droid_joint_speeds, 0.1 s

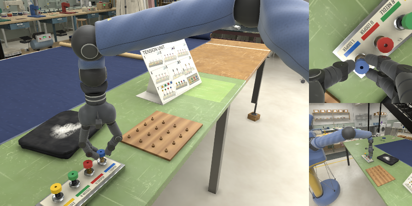R joints -55 123 45 95 -74 17 92, 754 -554 931, 0 0 -100, 85 52 0, 17, tips 0 -21 176, 15 17 177, -15 21 178. Torso joints 615. Base. Camera 358 16 1422, 31 -85 -43, -94 -35 0

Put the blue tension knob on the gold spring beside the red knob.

[0.00, 0.01, -0.02, 0.01, 0.04, 0.01, 1.66, 0.98, 0.000, 0.000, 0.000, 0.000, 0.000, 0.000, 0.000, 0.000, 0.000, 0.007, 0.000, 0.000, 0.00]
